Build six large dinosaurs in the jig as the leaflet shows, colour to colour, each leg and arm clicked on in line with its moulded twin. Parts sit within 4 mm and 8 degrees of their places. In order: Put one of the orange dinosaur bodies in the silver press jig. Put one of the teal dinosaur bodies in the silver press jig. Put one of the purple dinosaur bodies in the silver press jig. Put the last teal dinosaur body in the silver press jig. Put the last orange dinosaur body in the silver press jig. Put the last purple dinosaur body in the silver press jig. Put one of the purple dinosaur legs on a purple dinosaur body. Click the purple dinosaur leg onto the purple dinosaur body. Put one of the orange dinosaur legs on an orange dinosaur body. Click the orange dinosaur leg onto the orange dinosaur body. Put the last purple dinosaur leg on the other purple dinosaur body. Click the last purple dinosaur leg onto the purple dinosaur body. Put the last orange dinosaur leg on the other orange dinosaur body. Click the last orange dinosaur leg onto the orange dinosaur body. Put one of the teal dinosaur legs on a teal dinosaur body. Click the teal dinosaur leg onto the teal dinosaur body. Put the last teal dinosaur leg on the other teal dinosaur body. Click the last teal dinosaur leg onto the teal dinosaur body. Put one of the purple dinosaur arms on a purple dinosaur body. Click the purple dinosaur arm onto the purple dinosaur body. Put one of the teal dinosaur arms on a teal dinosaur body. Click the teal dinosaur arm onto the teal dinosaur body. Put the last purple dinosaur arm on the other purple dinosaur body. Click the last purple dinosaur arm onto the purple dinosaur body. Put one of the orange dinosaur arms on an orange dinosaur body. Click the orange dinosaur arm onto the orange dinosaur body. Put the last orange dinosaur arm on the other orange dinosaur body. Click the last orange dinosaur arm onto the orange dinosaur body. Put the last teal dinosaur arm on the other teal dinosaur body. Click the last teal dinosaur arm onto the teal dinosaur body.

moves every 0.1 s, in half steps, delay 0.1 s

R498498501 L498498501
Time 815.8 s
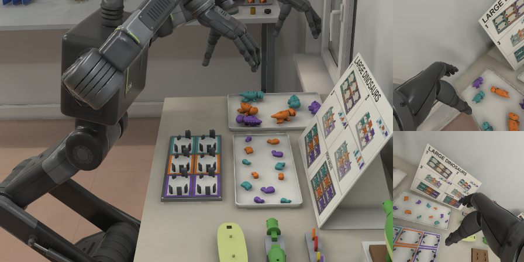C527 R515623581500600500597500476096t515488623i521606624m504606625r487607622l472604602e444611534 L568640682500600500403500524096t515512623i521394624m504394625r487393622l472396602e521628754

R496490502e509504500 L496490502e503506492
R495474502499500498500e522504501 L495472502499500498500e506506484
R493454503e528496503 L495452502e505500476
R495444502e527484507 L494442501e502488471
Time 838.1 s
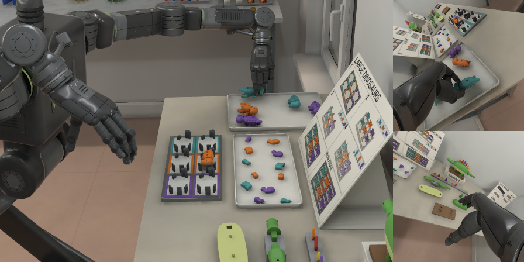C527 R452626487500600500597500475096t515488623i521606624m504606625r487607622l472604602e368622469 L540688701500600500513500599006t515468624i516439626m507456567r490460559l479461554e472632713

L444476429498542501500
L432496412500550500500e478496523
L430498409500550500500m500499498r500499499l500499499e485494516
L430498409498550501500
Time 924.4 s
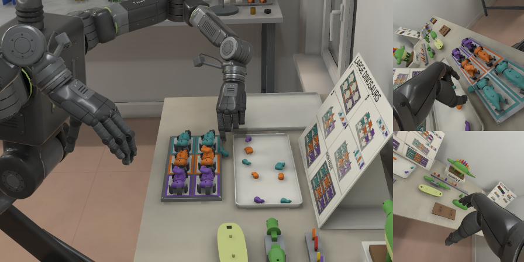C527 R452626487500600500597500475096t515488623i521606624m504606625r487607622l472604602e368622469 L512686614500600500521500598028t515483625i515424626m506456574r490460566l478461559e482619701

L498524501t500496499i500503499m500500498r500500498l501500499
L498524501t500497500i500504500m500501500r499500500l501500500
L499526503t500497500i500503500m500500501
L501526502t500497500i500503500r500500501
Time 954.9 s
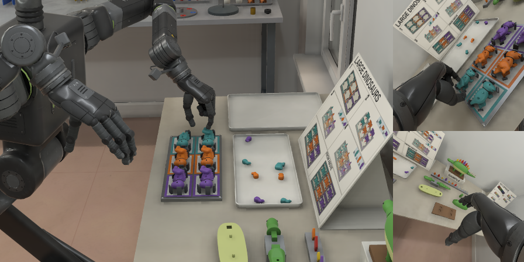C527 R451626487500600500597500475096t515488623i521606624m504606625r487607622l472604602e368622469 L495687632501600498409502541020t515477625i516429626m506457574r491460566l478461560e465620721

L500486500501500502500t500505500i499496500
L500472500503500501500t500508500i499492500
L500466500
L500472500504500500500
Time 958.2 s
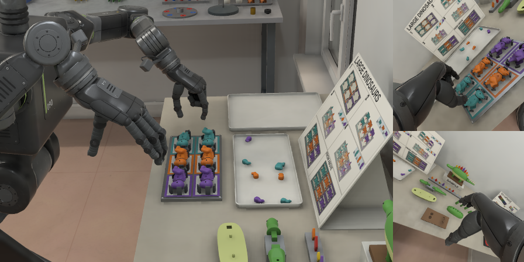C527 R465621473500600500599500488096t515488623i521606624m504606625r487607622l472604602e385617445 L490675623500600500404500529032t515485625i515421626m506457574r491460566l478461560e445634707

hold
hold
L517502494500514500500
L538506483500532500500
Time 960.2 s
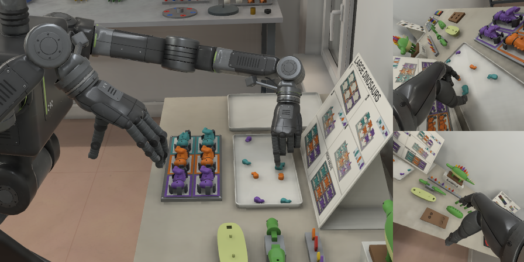C527 R466621473500600500599500488096t515488623i521606624m504606625r487607622l472604602e385617445 L546694594499600500522501598032t515485625i515421626m506457574r491460566l478461560e483638641

hold
hold
hold
hold
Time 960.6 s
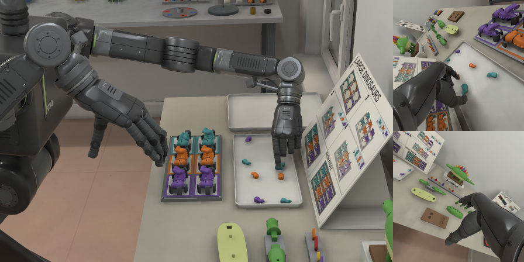C527 R466621473500600500599500488096t515488623i521606624m504606625r487607622l472604602e385617445 L546694594500600500522500598032t515485625i515421626m506457574r491460566l478461560e483638641

hold
L497496503
L495496504
hold
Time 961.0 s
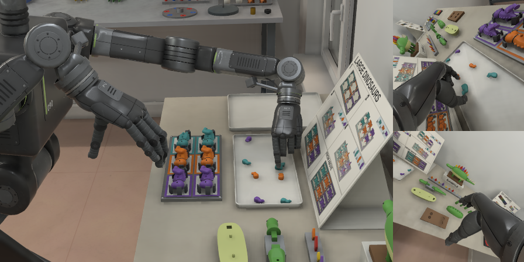C527 R466621473500600500599500488096t515488623i521606624m504606625r487607622l472604602e385617445 L546694594500600500522500598032t515485625i515421626m506457574r491460566l478461560e483638641

hold
hold
L498506501t500495500i500504500
L498514501t500494500i500506500
L499520503i500506500
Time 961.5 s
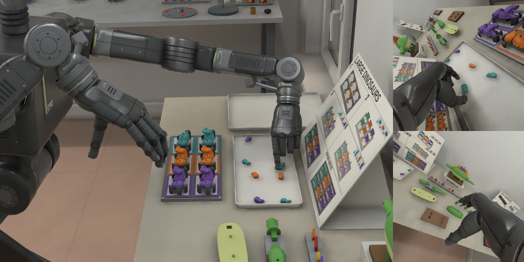C527 R466621473500600500599500488096t515488623i521606624m504606625r487607622l472604602e385617445 L546695594500600500522500598029t515483625i515423626m506457574r491460566l478461560e483639641

L499520503t500495500i500507500
L499514503t500496500i500507500
L499508503t500495500i500507500
L498502501t500495500i500507500
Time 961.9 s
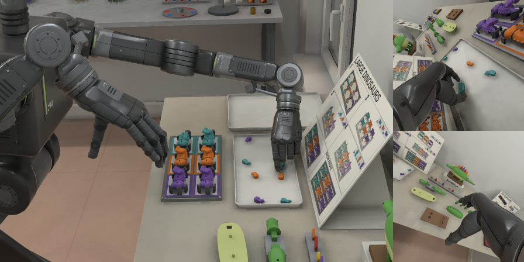C527 R466621473500600500599500488096t515488623i521606624m504606625r487607622l472604602e385617445 L546699594500600500522500598019t515477625i515431626m506457574r491460566l478461560e483640639

Lt500495500i500507500
Lt500495500i501508500
Lt500497499i501505499
Lt500496499i501505498m500500498r500500498l500500499
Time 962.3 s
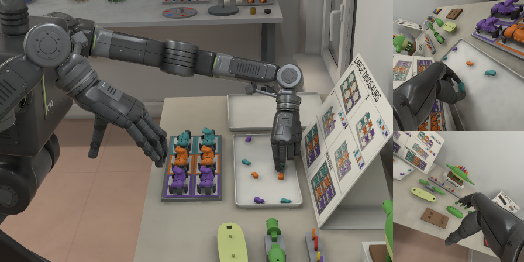C527 R465621473500600500599500488096t515488623i521606624m504606625r487607622l472604602e385617445 L546699594500600500522500598013t515474625i515436627m506457574r491460566l478461560e483640639

Lm500500497l500500498
Lr500500498
Lm500500498r499499498l501500498
hold
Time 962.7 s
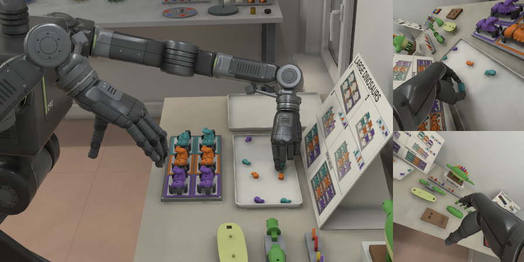C527 R466621473500600500599500488096t515488623i521606624m504606625r487607622l472604602e385617445 L546699594500600500522500598013t515474625i515437626m506456571r490460564l479461557e483640639

L499496503
hold
L499494503
L498486501
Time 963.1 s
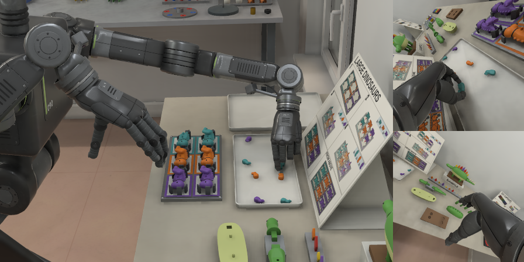C527 R466621473500600500599500488096t515488623i521606624m504606625r487607622l472604602e385617445 L546699594500600500522500598013t515474625i515437626m506456571r490459563l479461557e483640639

L498476501
L498470501
L497472503
L497480503
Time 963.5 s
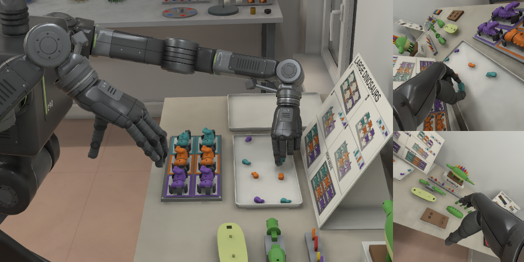C527 R466621473500600500599500488096t515488623i521606624m504606625r487607622l472604602e385617445 L546694594500600500522500598013t515474625i515437626m506456571r490459563l479461557e483639642

Lt502496499i500503499m500500499
hold
hold
L484492509500492500500e495506548
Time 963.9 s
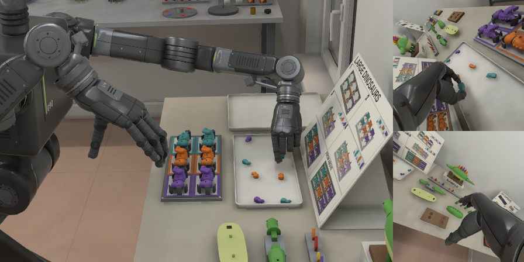C527 R466621473500600500599500488096t515488623i521606624m504606625r487607622l472604602e385617445 L546693594500600500522500598013t516474625i515436626m506456570r490459563l479461557e483639642

L469484518500486500500
L449478534500480500500
L439474539498476501500
L429472543498468501500t499496499
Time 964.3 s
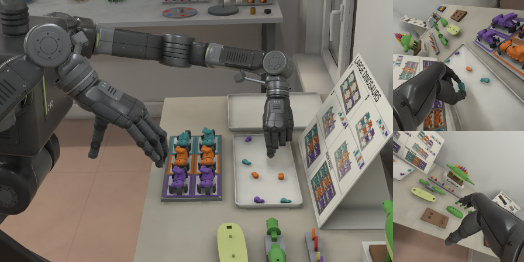C527 R466621473500600500599500488096t515488623i521606624m504606625r487607622l472604602e385617445 L538689600500600500509499600013t516474625i515436626m506456570r490459563l479461557e478642664

L419470545498462501500
L411474551499454503500e430486626
L404484554499446503500
L402494555499438503500
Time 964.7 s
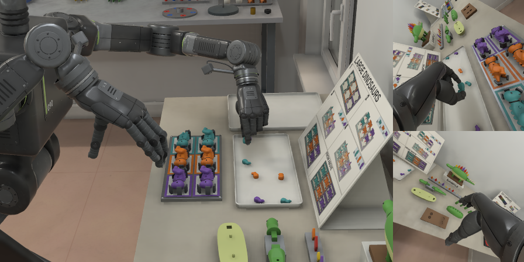C527 R466621473500600500599500488096t515488623i521606624m504606625r487607622l472604602e385617445 L521685609500600500477500597013t515474624i515436626m506456570r490459563l479461557e464640689

L402498555497436503500
L404498554497434503500
L406498554497434503500
L405498552497434503500
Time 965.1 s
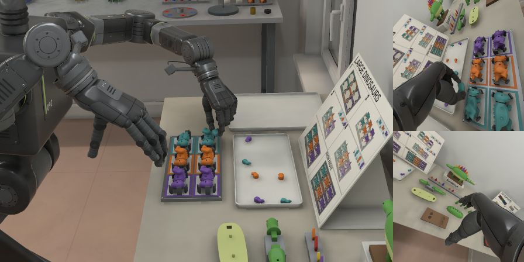C527 R465621474500600500599500488096t515488623i521606624m504606625r487607622l472604602e385617445 L501685621499600499436500577013t515474624i515436626m506456570r490459563l479461557e445635706

L408498553497436503500
L416500547499442503500
L436504538499454503500
L461506524499470503500
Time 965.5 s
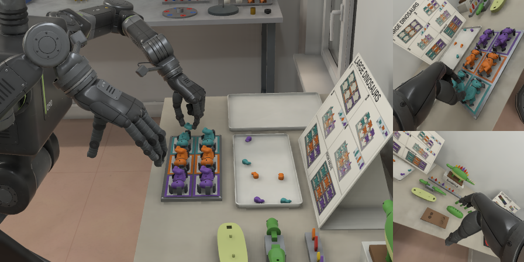C527 R465620474500600500599500488096t515488623i521606624m504606625r487607622l472604602e385617445 L484685630499600497411501546013t515474624i515436626m506456570r490459563l479461557e430630714

L485508511
L496506502501496502500
L502504499
hold
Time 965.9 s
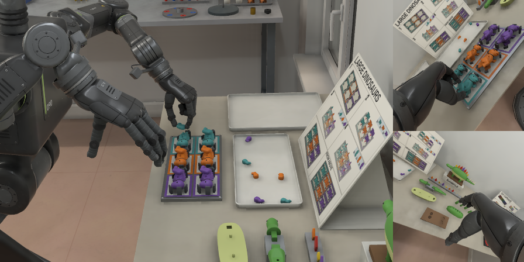C527 R465620474500600500599500488096t515488623i521606624m504606625r487607622l472604602e385617445 L482686631499600497409500540013t515474624i515436626m506456570r490459563l479461557e428629715

hold
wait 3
L504500500
hold
hold
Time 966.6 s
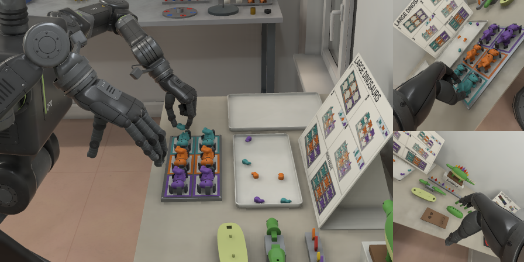C527 R465620474500600500599500488096t515488623i521606624m504606625r487607622l472604602e385617445 L482686631498600497409500541013t515474624i515436626m506456570r490459563l479461557e429629715

hold
L502504499
L504510498499498498500
L502514499
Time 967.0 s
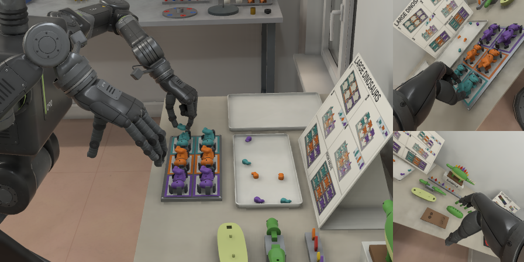C527 R465620474500600500599500488096t515488623i521606624m504606625r487607622l472604602e385617445 L483687631499600497408500540013t515474624i515436626m506456570r490459563l479461557e429630715

L503514501
L501512502
L500510500
hold
